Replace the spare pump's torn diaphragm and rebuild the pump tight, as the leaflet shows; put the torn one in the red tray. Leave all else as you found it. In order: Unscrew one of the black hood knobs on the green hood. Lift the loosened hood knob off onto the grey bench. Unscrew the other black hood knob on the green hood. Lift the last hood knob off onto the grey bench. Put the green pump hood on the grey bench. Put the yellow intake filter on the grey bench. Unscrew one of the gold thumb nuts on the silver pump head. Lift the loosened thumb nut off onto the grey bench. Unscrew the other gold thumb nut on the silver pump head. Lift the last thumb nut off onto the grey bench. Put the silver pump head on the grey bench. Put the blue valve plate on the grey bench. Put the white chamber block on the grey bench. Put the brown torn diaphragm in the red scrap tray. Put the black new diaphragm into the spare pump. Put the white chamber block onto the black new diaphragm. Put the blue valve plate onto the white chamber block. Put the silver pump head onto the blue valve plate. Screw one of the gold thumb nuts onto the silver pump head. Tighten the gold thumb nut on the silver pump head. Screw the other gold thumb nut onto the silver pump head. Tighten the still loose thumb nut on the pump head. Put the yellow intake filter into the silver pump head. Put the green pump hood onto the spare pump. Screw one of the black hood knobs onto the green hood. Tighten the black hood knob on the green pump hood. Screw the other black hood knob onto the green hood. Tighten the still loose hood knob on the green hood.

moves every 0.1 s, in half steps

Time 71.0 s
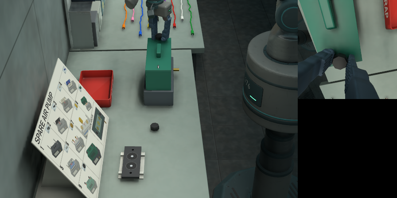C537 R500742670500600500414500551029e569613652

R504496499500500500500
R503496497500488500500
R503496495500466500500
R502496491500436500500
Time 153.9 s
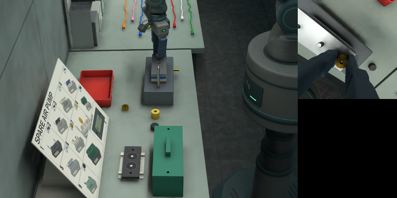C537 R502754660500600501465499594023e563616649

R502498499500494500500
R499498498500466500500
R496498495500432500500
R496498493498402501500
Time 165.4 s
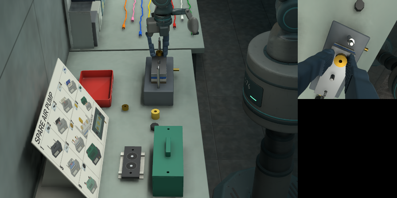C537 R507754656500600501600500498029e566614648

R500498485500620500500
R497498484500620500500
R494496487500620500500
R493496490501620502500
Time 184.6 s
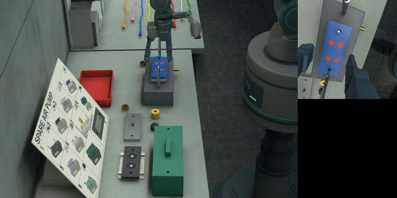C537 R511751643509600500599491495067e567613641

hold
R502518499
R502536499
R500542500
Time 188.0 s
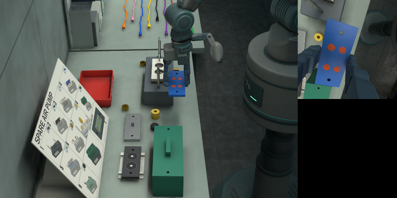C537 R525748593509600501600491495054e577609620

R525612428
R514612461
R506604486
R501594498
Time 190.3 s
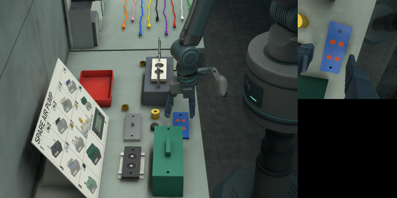C537 R528769585508600499600492495068e564621608

R491384534
R482384568
R473386600
R467388622
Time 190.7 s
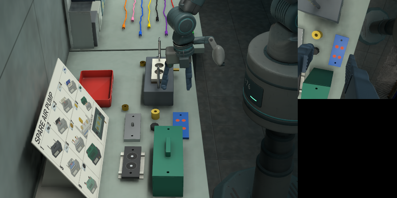C537 R524745597508600499600492495068e577609621

R465398629
R465436629
R465484629
R464542625
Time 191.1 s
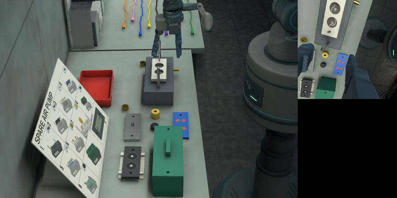C537 R517732623508600499600491495068e583605634

R465582616
R476594588
R488580558
R498556528
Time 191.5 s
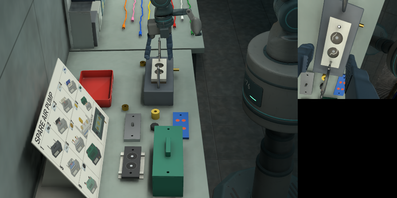C537 R511748642509600499599491495068e568612641

R500536508
R502516499
hold
hold
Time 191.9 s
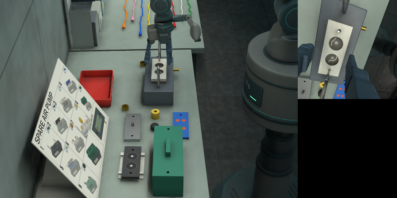C537 R511753643509600500600491495068e565614641

hold
R502518501
R502536501
R501542502
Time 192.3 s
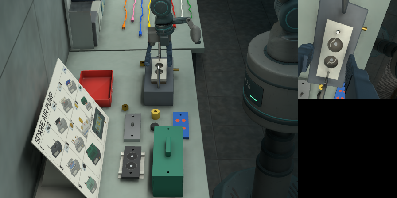C537 R511757643509600500600491495068e562616641

R500534500
R498520499
R498508499
hold
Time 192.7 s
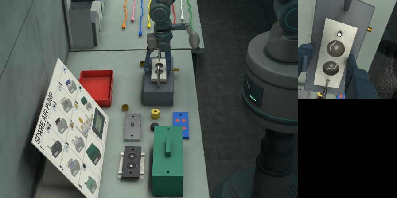C537 R510763643509600500600491495068e558619642

hold
R502498499500500500460
R502498499500500500460
R502498499500500500460
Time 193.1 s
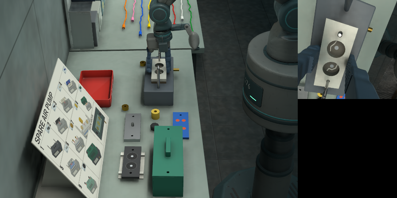C537 R510763644509600500599491495055e558620642

R501496498500500500460
R501496498500500500490
R502496499500500500490
R502498499500500500490
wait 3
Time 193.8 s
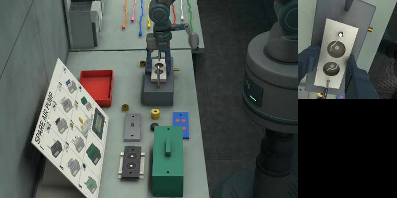C537 R510763643509600500599491495055e558620642

hold
R504474499
R504446499
R504414499
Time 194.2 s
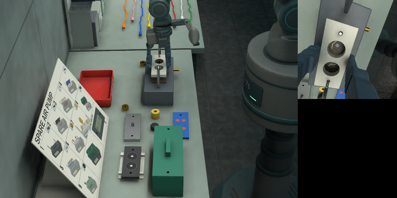C537 R510756643509600500599491495055e561617641

R501394502
R493388510
R479398527
R455432555500498500500
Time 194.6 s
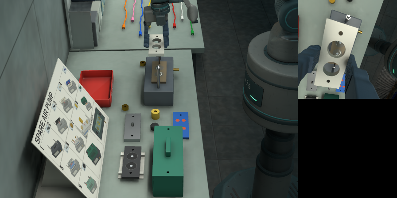C537 R507734647509600500600491496055e574609642

R434470582
R422522598502498499500
R418560603
R418592605502498501500
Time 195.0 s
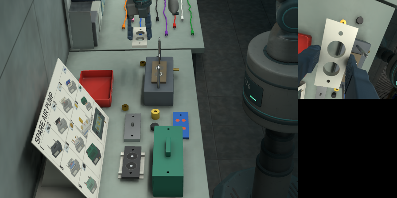C537 R490741667510599500599490497055e562618650

R418608605
R421616602501498504500
R427614592501498504500
R447608568
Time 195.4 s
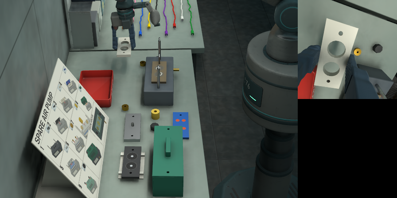C537 R474764688510599499599490498055e543640664

R469600542503498503500
R487584518
R497566505
R501544498
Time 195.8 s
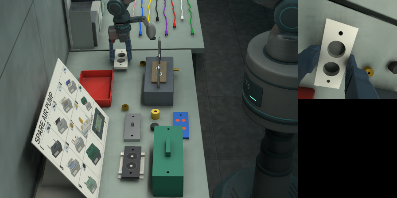C537 R471781691509600500600491499055e535654668

R503526497
R501510498
R502504499500500500513
hold
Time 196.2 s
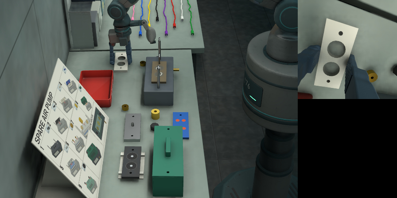C537 R471783691509600500600491499056e534657668

R504500499
hold
hold
hold
R506476498
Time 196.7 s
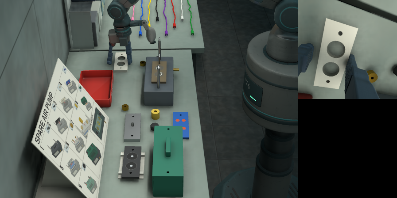C537 R471784691509600500600491499068e534657668

R510448497
R510414493
R516394485
R532384459
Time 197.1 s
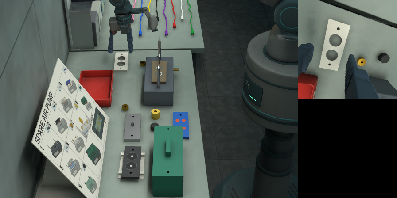C537 R473766689509600501600491499068e539646666

R555382432500502500500
R574382410
R583388399
R586410394499502498500
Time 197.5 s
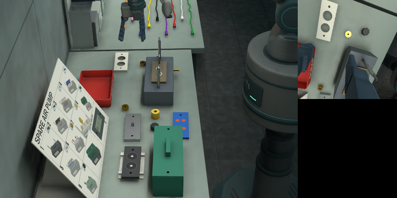C537 R488743671508600501600492498068e555623655

R586442394499504498500
R586498394
R583546399
R570572413497502497500
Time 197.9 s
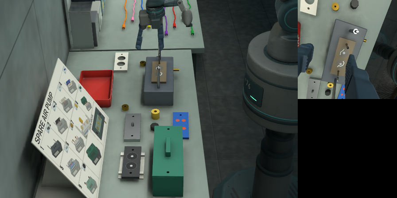C537 R505745650508600501600492496068e567613645

R556572434
R535556463
R516534485
R503514497
